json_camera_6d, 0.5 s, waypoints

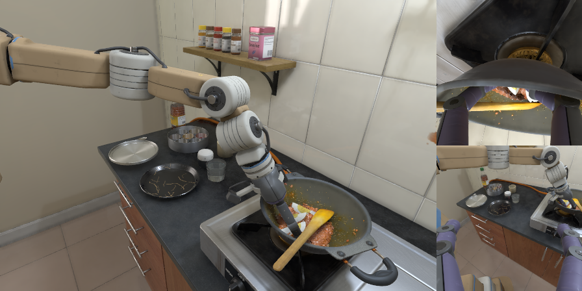R -254 35 203, 28 -11 95, 93 28 -24, 126, tips 0 -74 146, 0 74 147. L 156 167 544, 50 81 31, -7 -31 95, 28, tips 0 22 146, 0 -22 147. Camera 557, 1 -88 -47
{"right": {"position": [-0.254, 0.035, 0.203], "rotation": [0.243, -0.953, -0.182, 0.928, 0.283, -0.243], "gripper": 0.126, "thumb": [0.000, -0.074, 0.146], "index": [0.000, 0.074, 0.147]}, "left": {"position": [0.156, 0.167, 0.544], "rotation": [-0.865, 0.493, 0.097, -0.073, -0.314, 0.947], "gripper": 0.028, "thumb": [0.000, 0.022, 0.146], "index": [0.000, -0.022, 0.147]}}

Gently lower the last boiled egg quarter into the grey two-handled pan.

{"right": {"position": [-0.254, 0.035, 0.203], "rotation": [0.242, -0.953, -0.181, 0.928, 0.282, -0.244], "gripper": 0.126, "thumb": [0.000, -0.074, 0.146], "index": [0.000, 0.074, 0.147]}, "left": {"position": [0.140, 0.080, 0.506], "rotation": [-0.871, 0.488, 0.057, -0.052, -0.206, 0.977], "gripper": 0.028, "thumb": [0.000, 0.022, 0.146], "index": [0.000, -0.022, 0.147]}}
